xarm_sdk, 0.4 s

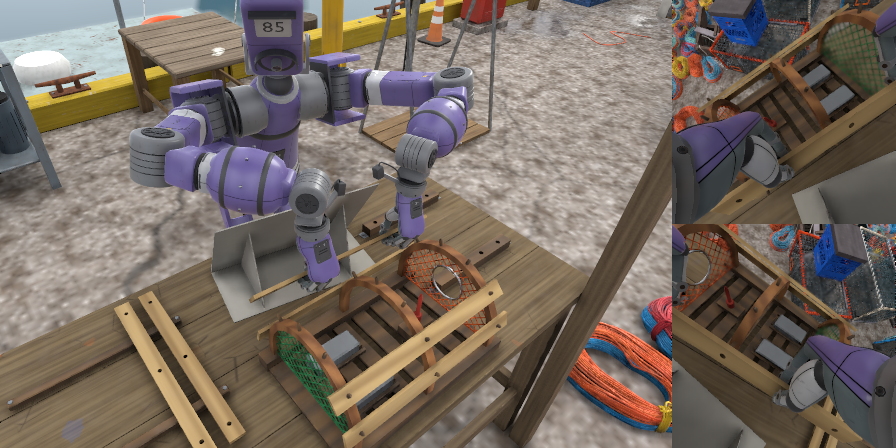R 506 -132 235, -54 -8 -84, 84 10 -54, 3, tips 15 35 125, 22 52 126, 4 53 125, -13 52 122. L 479 76 228, -54 -14 -83, -84 -3 55, 3, tips 15 -37 124, 20 -55 125, 4 -55 125, -13 -54 122. Base. Camera 1137 -461 962, -65 40 -64, 50 86 2
right.set_servo_cartesian([505.5, -132.0, 234.8, -147.2, 0.9, 97.3])
right.set_gripper_position(26)
right.move_thumb(15.4, 34.8, 124.9)
right.move_index(21.6, 52.2, 126.2)
right.move_middle(4.1, 53.2, 124.9)
right.move_ring(-12.9, 52.1, 122.1)
left.set_servo_cartesian([478.6, 76.3, 227.8, 146.6, -6.0, -84.0])
left.set_gripper_position(27)
left.move_thumb(15.0, -37.1, 124.2)
left.move_index(20.3, -55.1, 125.2)
left.move_middle(4.4, -55.2, 124.9)
left.move_ring(-13.1, -53.8, 121.5)
base.move(0.0, 0.0, 0.0)

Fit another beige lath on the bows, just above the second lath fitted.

right.set_servo_cartesian([506.9, -121.1, 198.9, -135.3, -1.2, 98.5])
right.set_gripper_position(0)
right.move_thumb(17.2, 56.7, 116.2)
right.move_index(20.0, 40.2, 121.0)
right.move_middle(4.3, 51.1, 123.9)
right.move_ring(-11.9, 46.3, 119.4)
left.set_servo_cartesian([475.1, 86.4, 199.8, 134.7, -3.8, -81.8])
left.set_gripper_position(0)
left.move_thumb(16.2, -55.1, 117.2)
left.move_index(20.4, -46.4, 121.8)
left.move_middle(4.5, -52.2, 123.4)
left.move_ring(-12.2, -48.9, 119.5)
base.move(0.1, -0.2, 0.0)
